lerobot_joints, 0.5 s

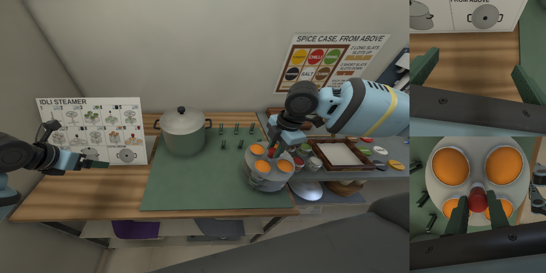R joints 110 65 -92 115 89 -88 138, 437 -325 172, 0 0 -100, -100 -3 0, 28. L joints 52 47 -20 113 56 -89 9, 531 304 163, 46 -22 -86, -43 -90 0, 110. Torso joints 455. Base. Head -12 45. Camera 164 -17 573, 69 -15 -71, -21 -98 0
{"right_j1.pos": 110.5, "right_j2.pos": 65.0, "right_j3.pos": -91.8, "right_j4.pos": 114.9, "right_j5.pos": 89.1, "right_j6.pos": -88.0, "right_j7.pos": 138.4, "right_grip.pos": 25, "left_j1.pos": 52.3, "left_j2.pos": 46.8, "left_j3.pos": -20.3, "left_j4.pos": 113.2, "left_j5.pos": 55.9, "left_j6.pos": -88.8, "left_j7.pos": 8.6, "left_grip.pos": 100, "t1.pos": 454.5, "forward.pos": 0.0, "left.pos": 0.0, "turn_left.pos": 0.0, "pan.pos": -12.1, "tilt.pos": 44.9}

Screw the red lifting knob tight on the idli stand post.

{"right_j1.pos": 111.2, "right_j2.pos": 65.1, "right_j3.pos": -92.8, "right_j4.pos": 114.9, "right_j5.pos": 89.2, "right_j6.pos": -87.5, "right_j7.pos": 167.2, "right_grip.pos": 0, "left_j1.pos": 52.4, "left_j2.pos": 46.8, "left_j3.pos": -20.3, "left_j4.pos": 113.2, "left_j5.pos": 56.0, "left_j6.pos": -88.9, "left_j7.pos": 8.6, "left_grip.pos": 100, "t1.pos": 454.0, "forward.pos": -0.2, "left.pos": 0.1, "turn_left.pos": 0.0, "pan.pos": -12.1, "tilt.pos": 44.8}
